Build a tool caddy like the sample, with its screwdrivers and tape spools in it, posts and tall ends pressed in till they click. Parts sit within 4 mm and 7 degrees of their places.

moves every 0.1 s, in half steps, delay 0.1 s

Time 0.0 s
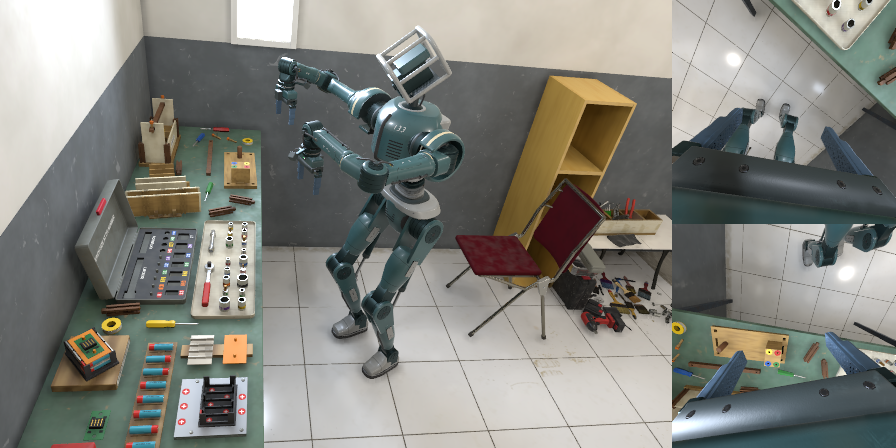C533 R463695749499600500550500414110e504670804 L493718654500600501449499586110e542672597

hold
B503498499
B511493496
B521486491
B532479486
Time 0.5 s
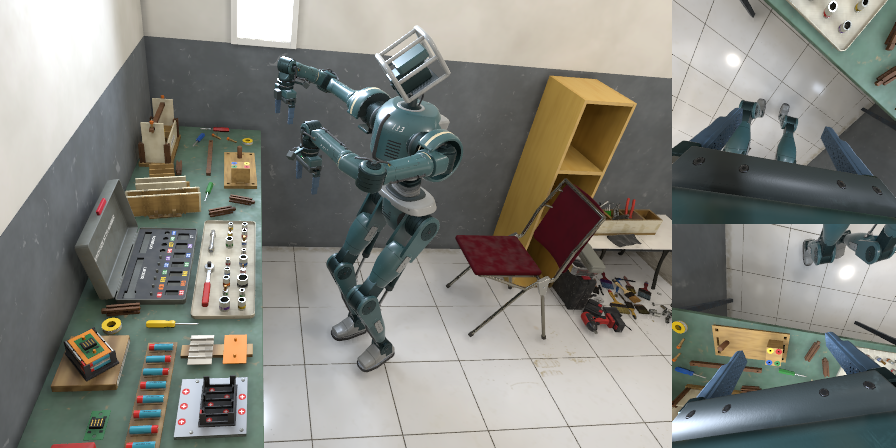C533 R459694750499600500549500413110e500670805 L488718655499600501450499587110e536672597

B541472483
B547468480
B551465478
B553464477
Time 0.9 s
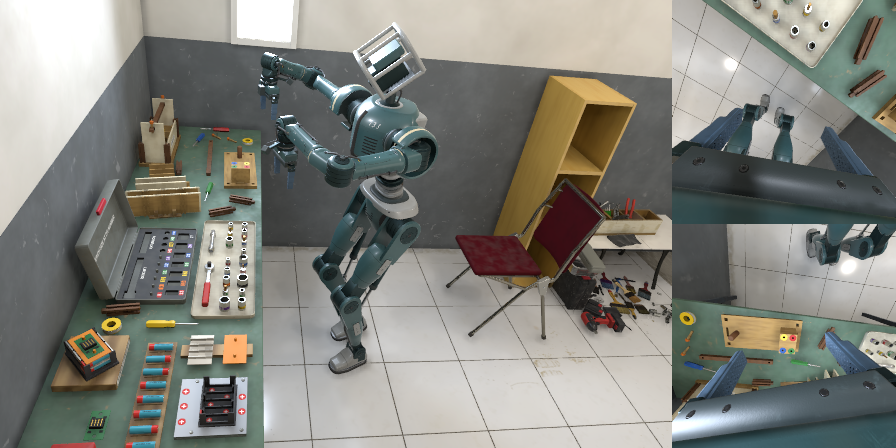C533 R439695759499600500544500410110e484670812 L463718662500600501455499589110e508672602

B553464478
B550466479
B545469481
B538474484
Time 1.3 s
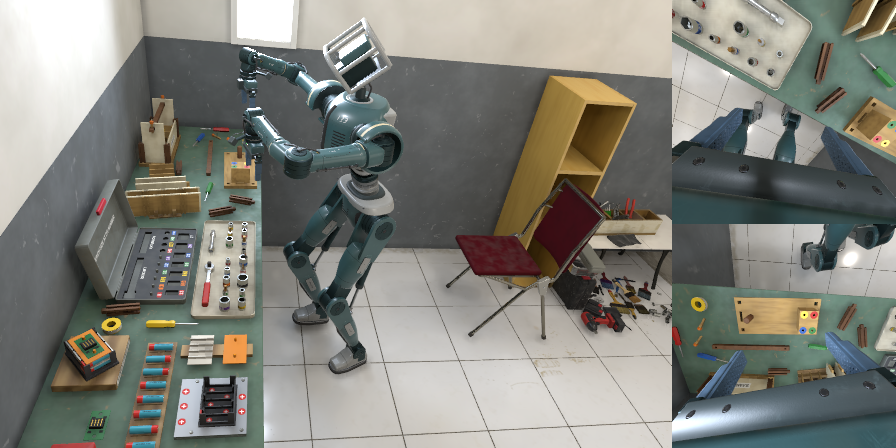C533 R417695770499600500539500408110e466670820 L435718672500600501461499592110e476672609

B530480487
B519487492
B509494496
hold
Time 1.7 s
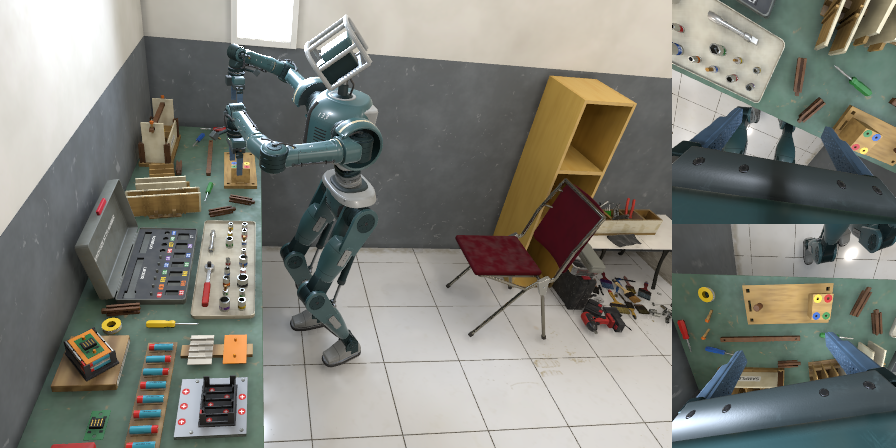C533 R408695776500600500536500407110e458670824 L423718677500600501463499593110e463672613

hold
hold
hold
hold
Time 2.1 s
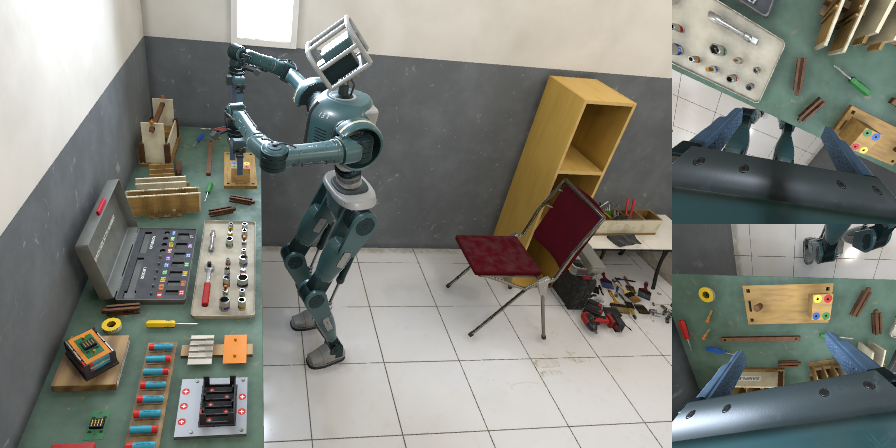C533 R409695775499600500536500407110e458670824 L424718677500600501463499593110e463672613

hold
hold
R500508500e500508500 L500508500e500508500
R500522500e500522500 L500522500e500522500
R500532500e500534500 L500532500e500534500
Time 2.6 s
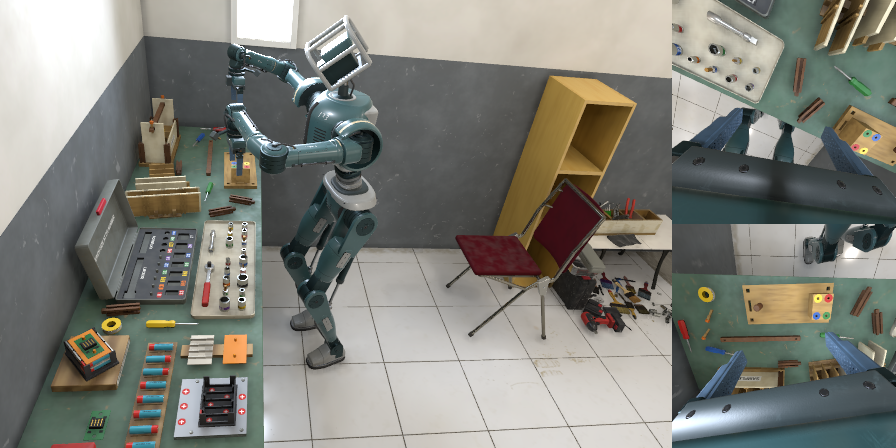C533 R409697775499600500536500407110e458672824 L424720677500600501463499593110e463674613

R500530500e500532500 L500530500e500530500
R500516500e500518500 L500516500
hold
hold
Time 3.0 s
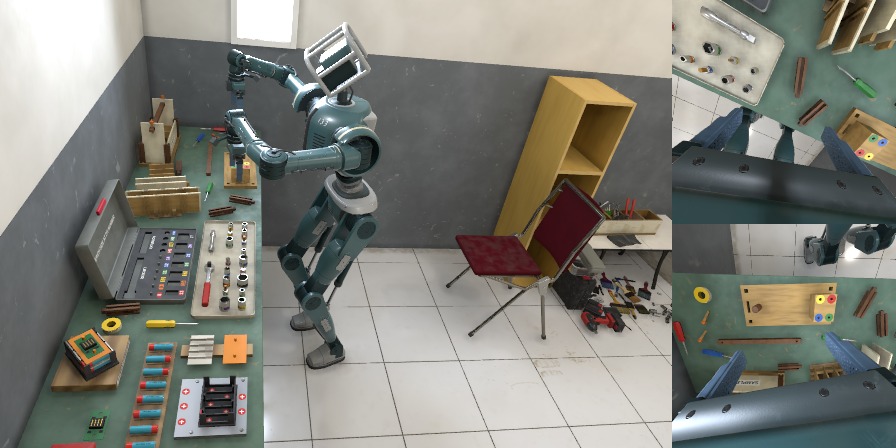C533 R409701775499600500536500407110e458676824 L424724677500600501463499593110e463678613

hold
hold
R499496508500506498460
R501494518499514496460
R502500534499524494460
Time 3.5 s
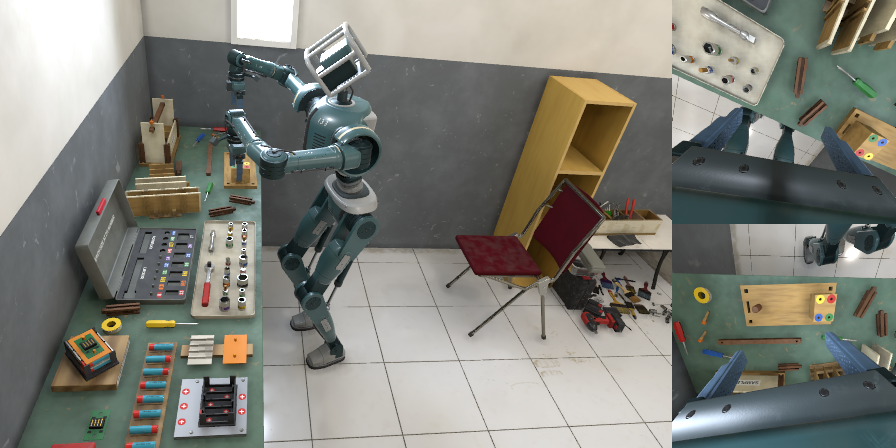C533 R409700776500600499533499406100e459675824 L424724677500600501463499593110e463678613

R503512548498532490468
R501522563496538489500
R501532573496540491500
R503540583498538490500
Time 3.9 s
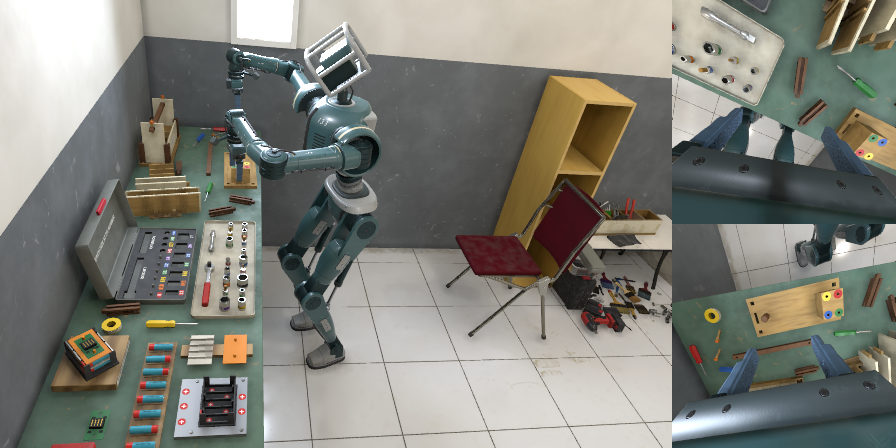C533 R409703787507600496510496401065e469666827 L424724677500600501463499593110e463678613

R504546589498538488500
R502554593498538488500
R501558595498538490500
R501562595498536490500
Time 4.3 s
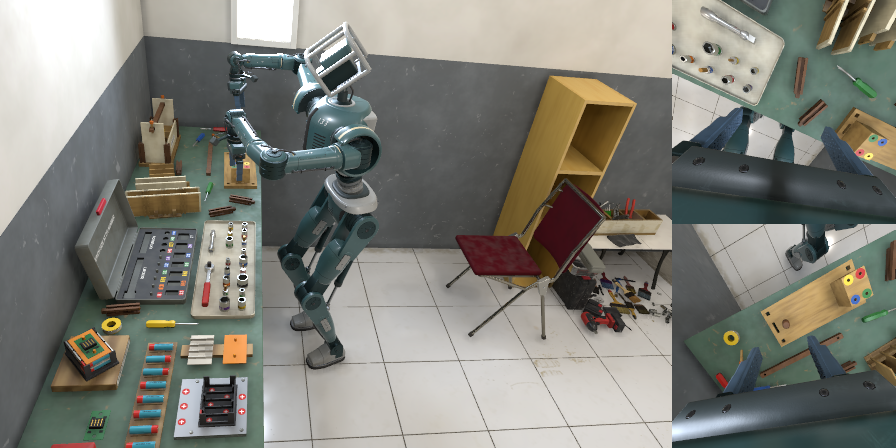C533 R409714806513599492482494402064e475660827 L424724677500600501463499593110e463678613

R502566593498536490500
R502570591498536490500
R501572587498536490500
R501578583498536490500
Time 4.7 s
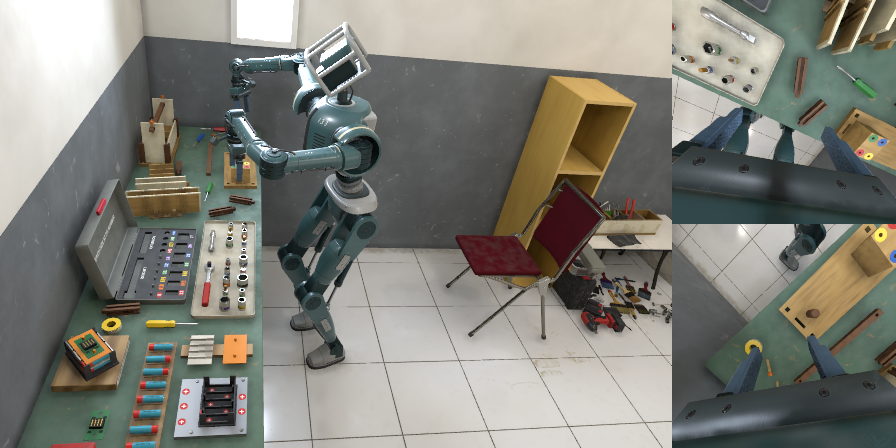C533 R409727826517597485456494410064e473662827 L424724677500600501463499593110e463678613

R502582577498536490500
R503586571498538490500
R503588562498538490500
R501592553498536490500
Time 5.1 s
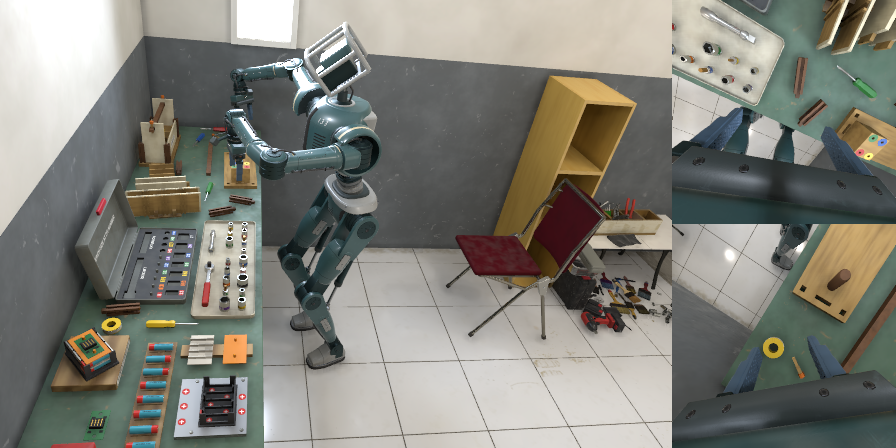C533 R410745841519596478433496426064e464672826 L424724677500600501463499593110e463678613

R501594540500530490500
R500580524501520494500
R502556510500510498500
R500528502
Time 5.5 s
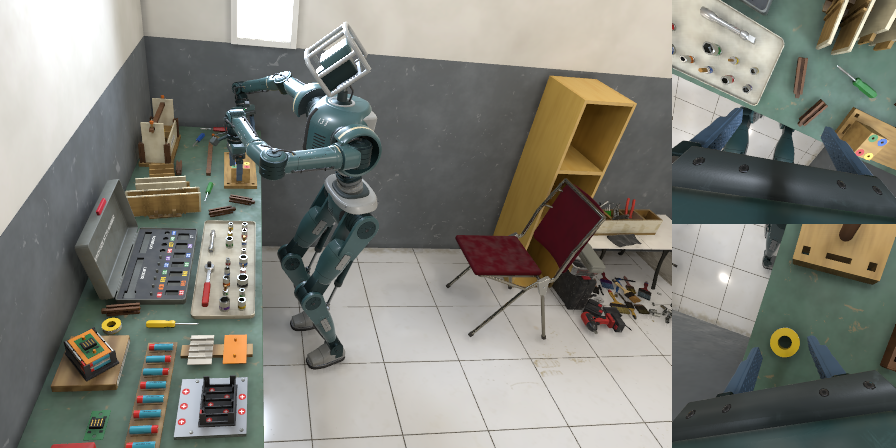C533 R410762849520594473420500440064e455686822 L424724677500600501463499593110e463678613

hold
hold
hold
R500508500
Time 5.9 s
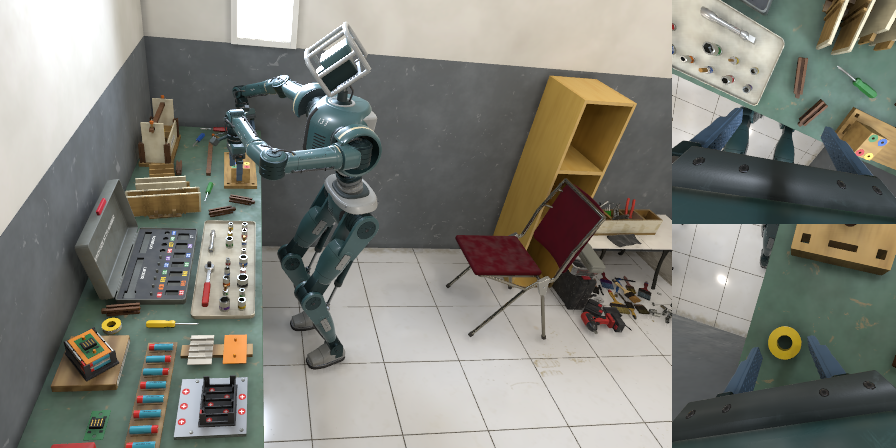C533 R410765849520594473420499440064e455687821 L424724677500600501463499593110e463678613

R500518500
R500530498
R502532498
R503530495
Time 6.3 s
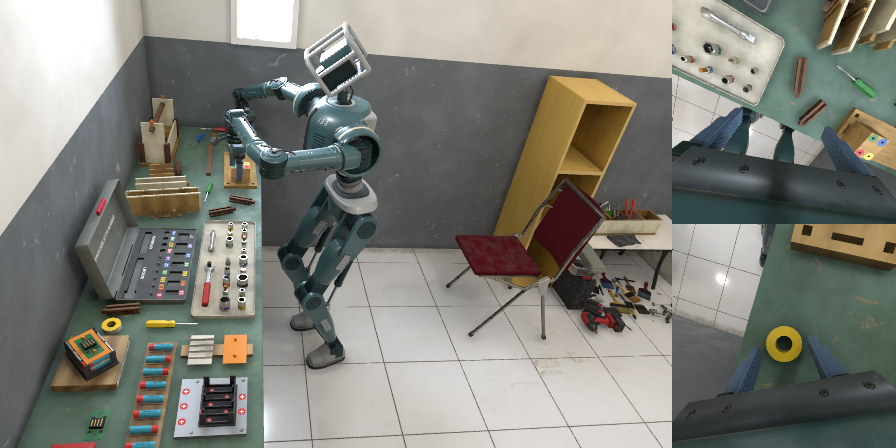C533 R410770849520594472420499440064e453690820 L424724677500600501463499593110e463678613

R504524497
R502514498
hold
hold
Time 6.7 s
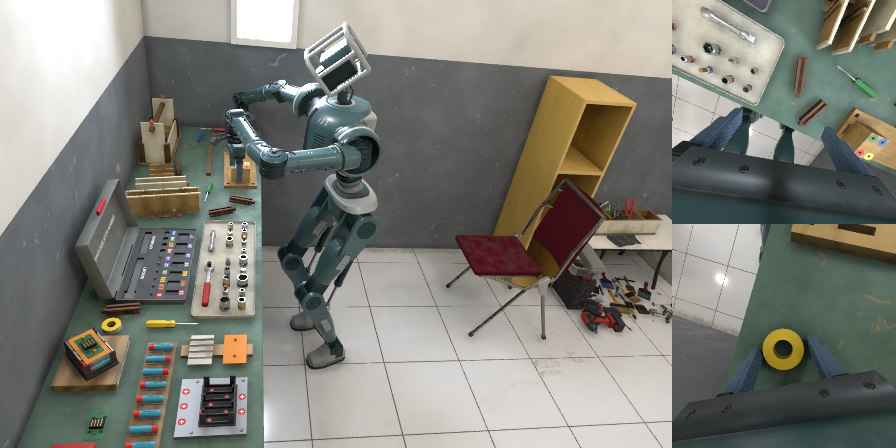C533 R410773848520594473420499440064e453692819 L424724677500600501463499593110e463678613

R500500500500500500482
R500500500
hold
hold
hold
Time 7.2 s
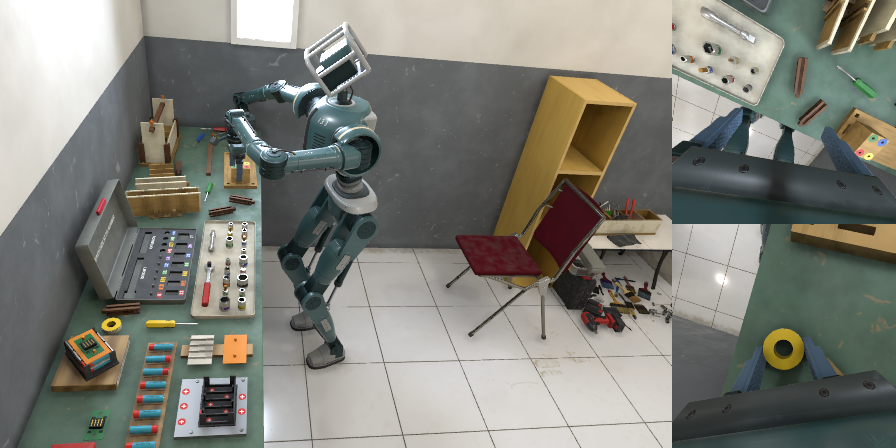C533 R410773848520594473420499440051e453692819 L424724677500600501463499593110e463678613

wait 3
R500482500
R499464496500502500500
R498444480500510502500
R496436456500516500500
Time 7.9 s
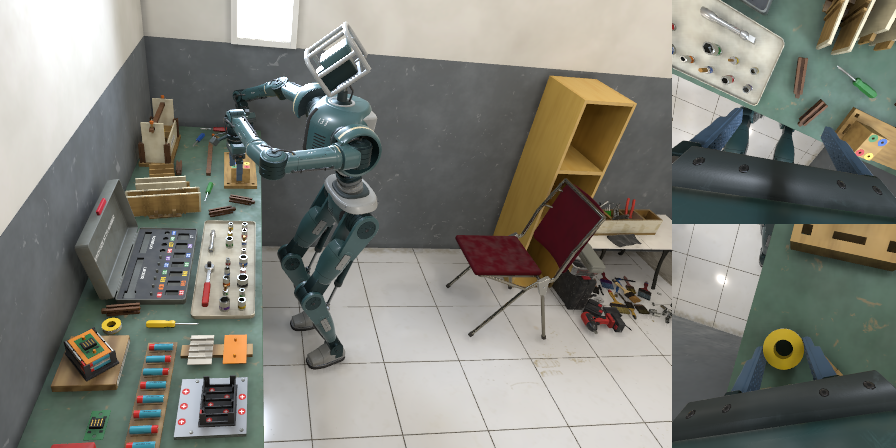C533 R410766846519594472418499442051e457685822 L424724677500600501463499593110e463678613

R495438428500522500500
R493448406498524500500
R496456397498526500500e543444513
R495460393498524500500e536456508
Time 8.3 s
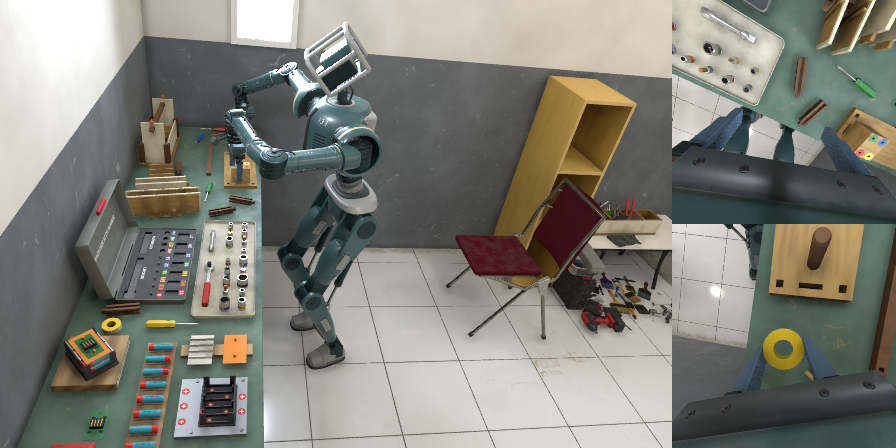C533 R409755829514594470410499457051e466670826 L424724677500600501463499593110e463678613

R495468391498524500500
R495474391498524498500
R493484396498528500500
R493496406498530500500
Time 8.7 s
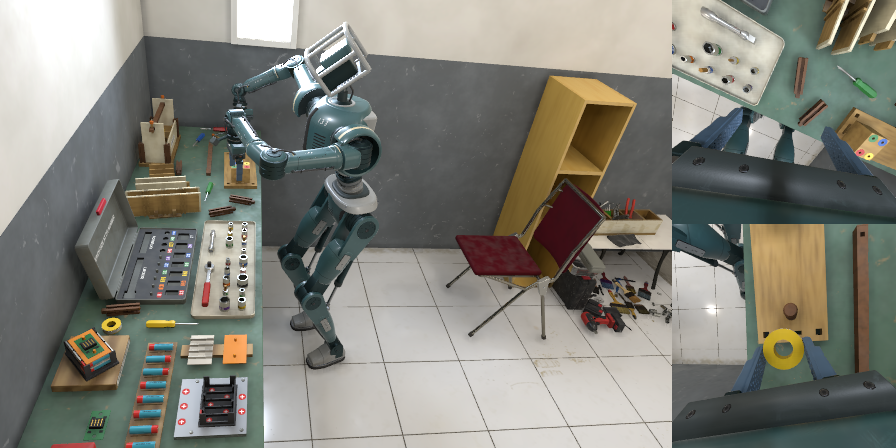C533 R408749807508594467403499474051e470663827 L424724677500600501463499593110e463678613

R497514438498522500500
R499526472
R499522492500502500500
hold
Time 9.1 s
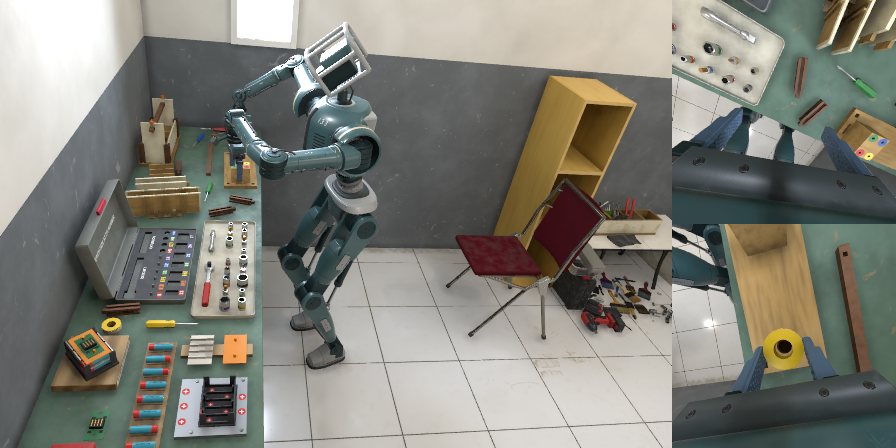C533 R408753798505594466401499483051e469664826 L424724677500600501463499593110e463678613

hold
hold
R502508502
R502516502
R502518500
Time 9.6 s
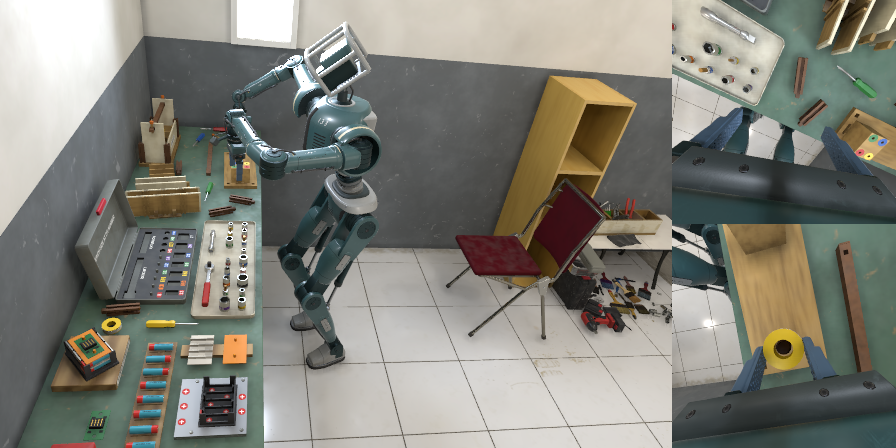C533 R408754798505594466401499483051e469665826 L424724677500600501463499593110e463678613

R500516500
R500514500
R500518500
R500528500
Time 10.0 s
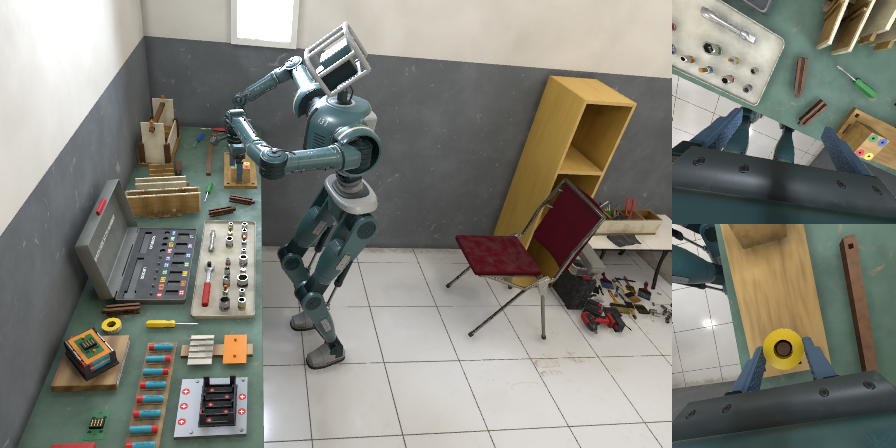C533 R408757798504594466401499483051e467666826 L424724677500600501463499593110e463678613

R500538502
R500542502
R500542500
R500534500
